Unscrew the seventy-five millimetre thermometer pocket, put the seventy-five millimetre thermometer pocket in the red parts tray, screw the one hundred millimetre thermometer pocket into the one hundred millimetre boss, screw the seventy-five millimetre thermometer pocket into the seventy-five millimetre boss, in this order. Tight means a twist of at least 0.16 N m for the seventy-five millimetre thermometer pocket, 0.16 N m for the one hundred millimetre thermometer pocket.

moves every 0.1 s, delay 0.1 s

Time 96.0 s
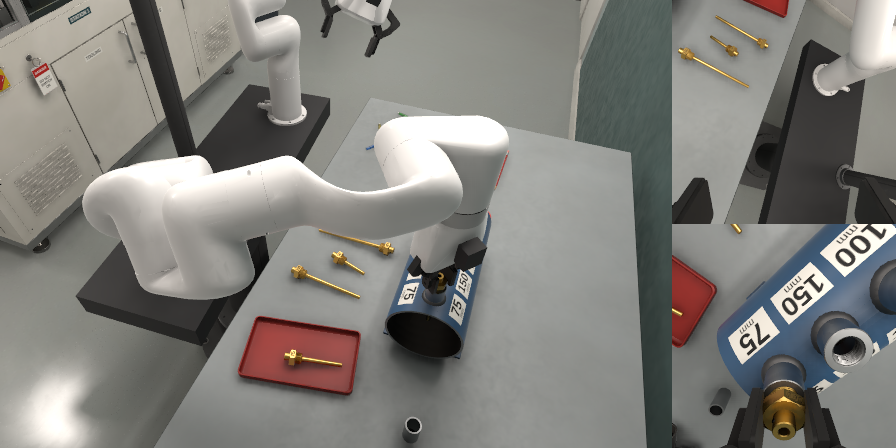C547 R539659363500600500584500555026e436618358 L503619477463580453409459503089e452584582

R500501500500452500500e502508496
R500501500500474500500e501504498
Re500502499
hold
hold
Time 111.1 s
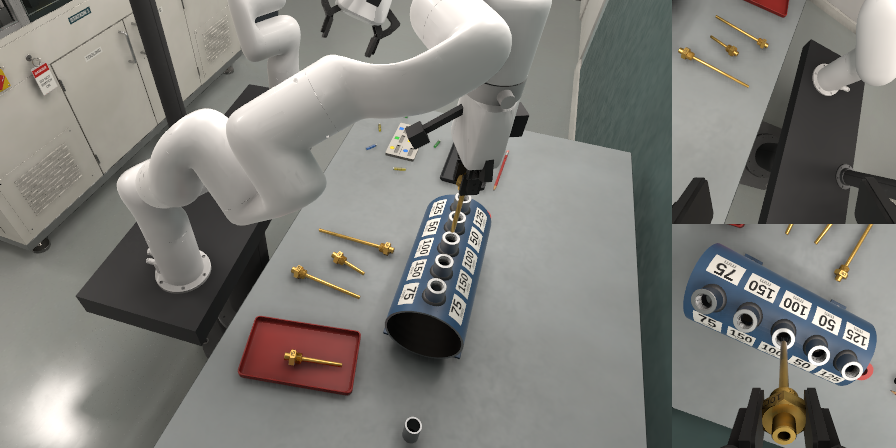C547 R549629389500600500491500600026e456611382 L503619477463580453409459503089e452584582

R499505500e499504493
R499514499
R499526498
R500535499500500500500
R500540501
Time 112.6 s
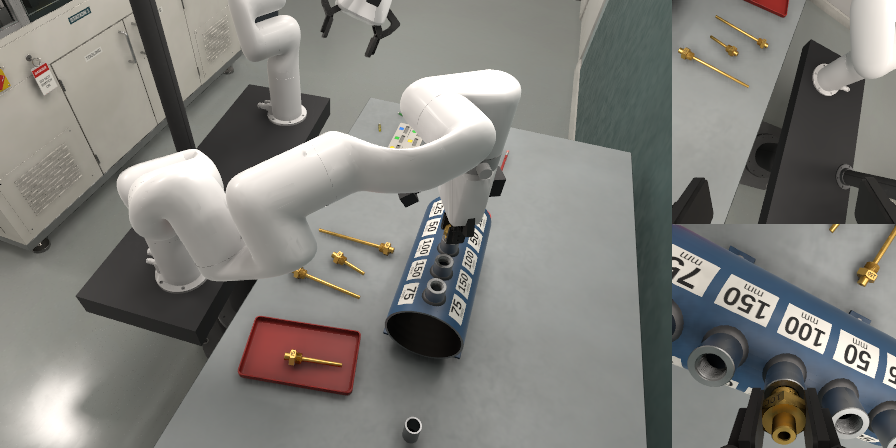C547 R549659388500600500491500600026e450622365 L503619477463580453409459503089e452584582

hold
R499500499500513500500
R499500499500535500500e497496501
R499500499500552500500e497494502
R499500499500558500500e496492503
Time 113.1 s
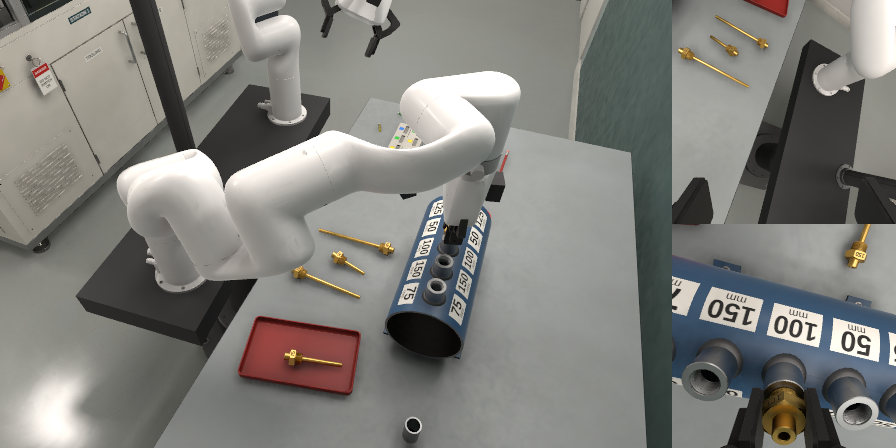C547 R549659389500600500522500598026e450621365 L503619477463580453409459503089e452584582

R499501499500560500500e495490504
R499501499500561500500e495490504
R499501499500560500500e495490505
R499501499500561500500e495489505
R499501499500560500500e495489506
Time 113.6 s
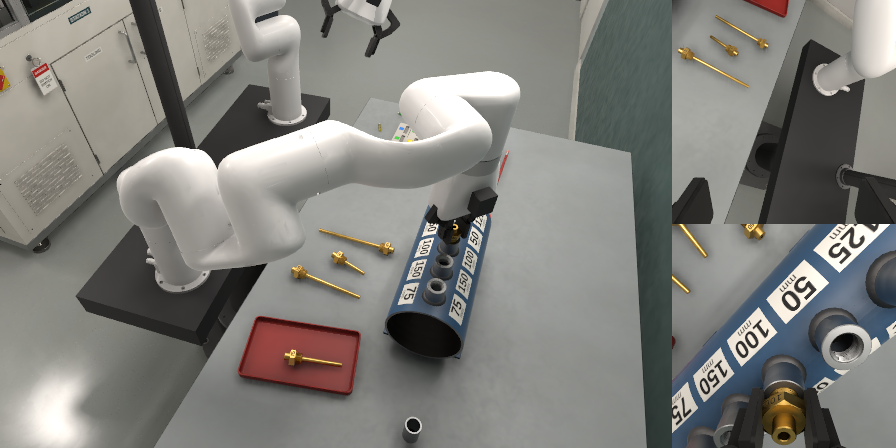C547 R549659389500600500595500530026e448616367 L503619477463580453409459503089e452584582

R499501499500560500500e495489507
R499501499500560500500e495488508
R499501499500561500500e496488508
R499500499500560500500e496489509
R499500499500560500500e496488510
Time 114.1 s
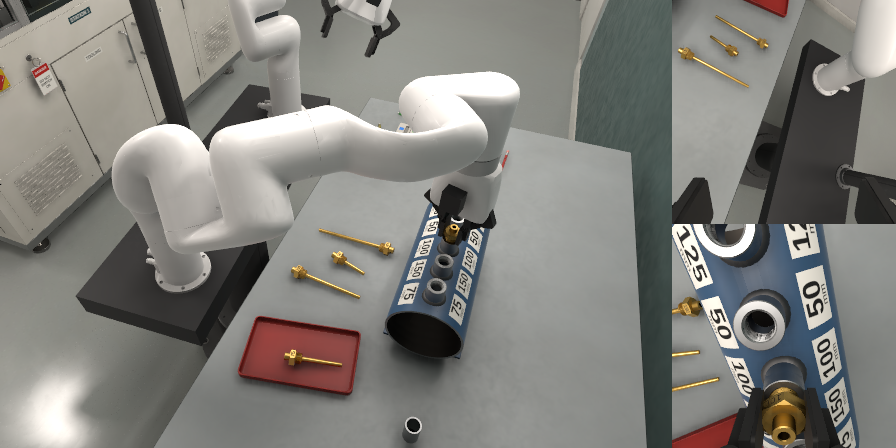C547 R549659389500600500573500432026e445611370 L503619477463580453409459503089e453584582

R499500499500561500500e496488511
R499500499500560500500e497489511
R499500499500560501500e497489512
R499500499500561501500e498489513
R499500499500560500500e498489513
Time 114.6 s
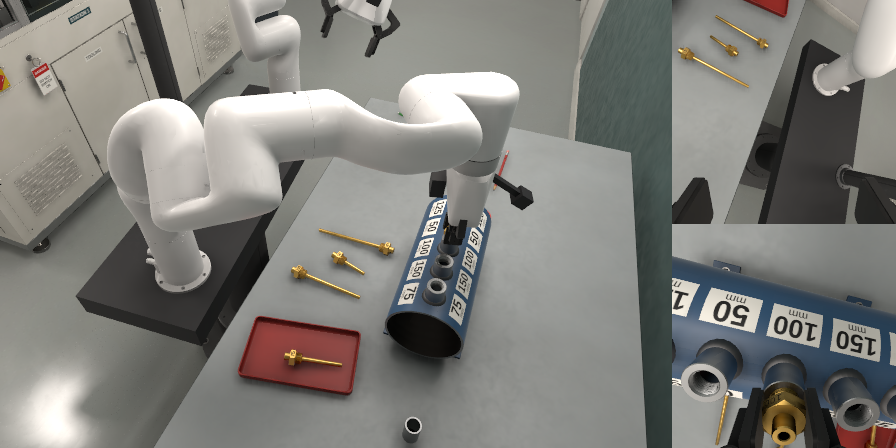C547 R549659389500600500477500403026e444605376 L503619477463580453409459503089e453584582

R499500499500560500500e498490513
R499500499500560501500e499491513
R499500499500561501500e499491514
R499500499500560500500e499492513
R499500499500560500500
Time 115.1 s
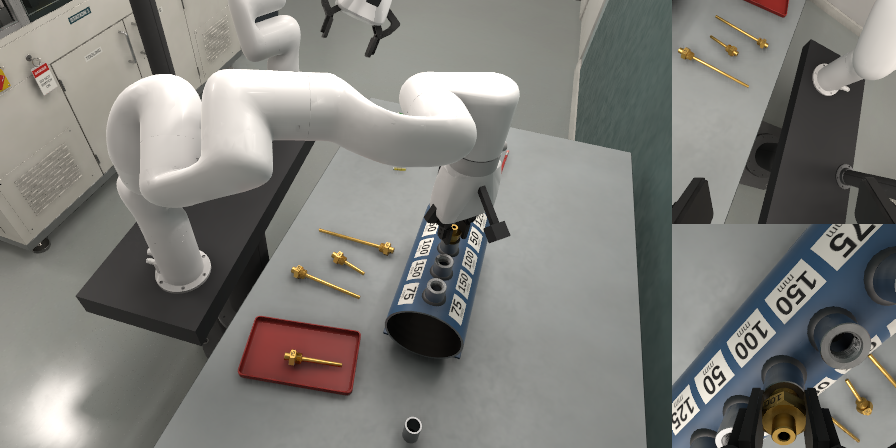C547 R549660389500600500404500473026e443600382 L503619477463580453409459503089e453584582

R499500499500560501500
R499500499500560501500
R499500499500560500500e500495510
R499500499500560500500e500496508
R499500499500547501500
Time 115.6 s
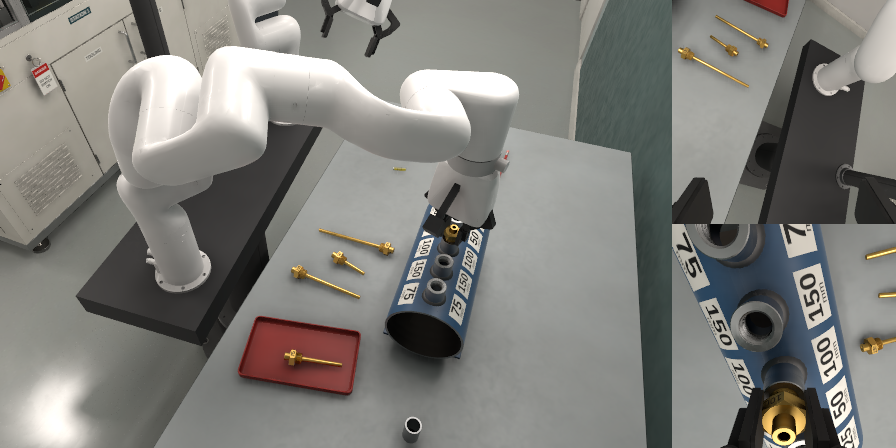C547 R549660389501600500429500570026e442596389 L503619477463580453409459503089e453584582

R499500499500525501500
hold
hold
hold
R499500499500500500514
hold
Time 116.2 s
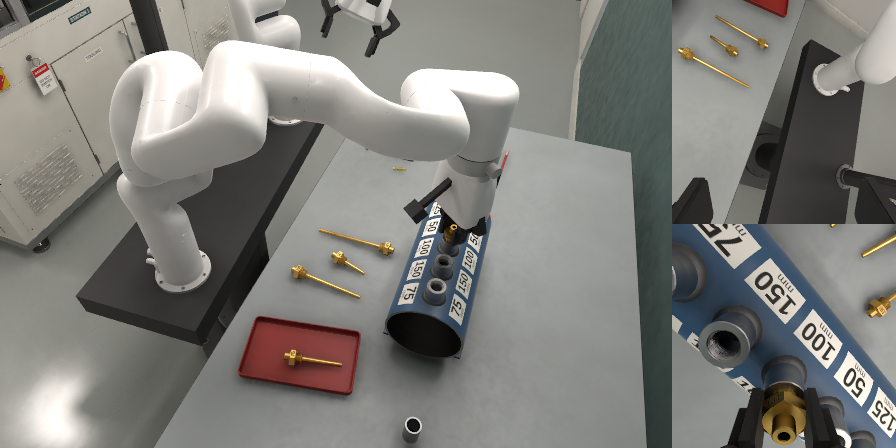C547 R549660389500600500455500589026e442596391 L503619477463580453409459503089e452584582

hold
hold
R501500501500487500500
R500500501500464501500
R500500500500446501500e501505489
